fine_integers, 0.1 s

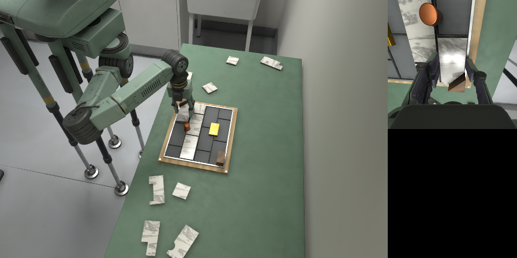R 531 -10 40, 9 3 -100, -96 -24 -10, 49. Base. Camera 901 -680 942, -26 54 -80, 90 44 0
53126,-990,4024,-24156,18814,-897,4936,0,0,0

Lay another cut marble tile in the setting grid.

53124,-983,4030,-24158,18808,-894,6356,-13,-1,0
